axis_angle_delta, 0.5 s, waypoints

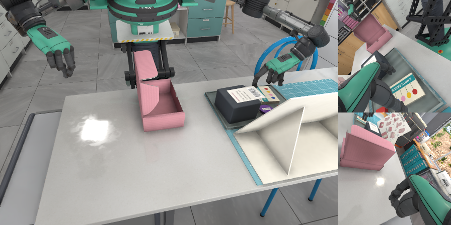R 517 -287 951, 7 -3 -100, 62 78 2, 0, tips 14 43 119, 21 48 125, 7 48 124, -10 43 56, -22 41 51. L 499 429 820, -1 -1 -100, 10 100 -1, 91, tips 15 6 125, 23 -100 125, 7 -100 125, -9 -40 66, -21 -39 59. Base. Camera 1125 -108 1284, -74 16 -65, 20 98 2

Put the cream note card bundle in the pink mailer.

right position: 0.0 0.0 0.0; gripper: 0.0; thumb: 0.1 -0.1 0.0; index: 0.2 -0.1 0.0; middle: -0.3 -0.1 0.0; ring: 0.0 0.0 0.1; little: 0.1 0.0 0.2
left position: 0.1 0.0 -4.5; rotation: 0.46 -0.86 0.21 0.2; gripper: 9.1; thumb: 0.0 0.0 0.0; middle: 0.0 0.0 0.0; ring: 0.0 0.0 0.0; little: 0.0 0.0 0.1
base: 0.0 0.0 0.0
